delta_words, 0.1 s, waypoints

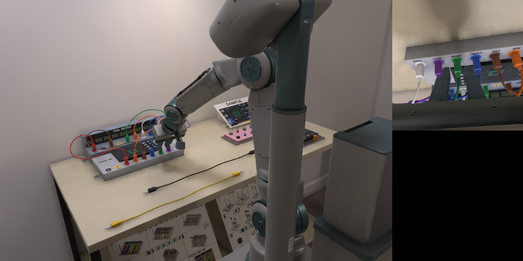R -145 496 1053, -33 79 51, -86 -3 -51, 22. Base. Camera 570, -2 39 92, 100 5 0

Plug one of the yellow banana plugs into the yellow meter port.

R right 7 up 10 near 13 tipnear 4 cw 3 tipleft 1 B500500500
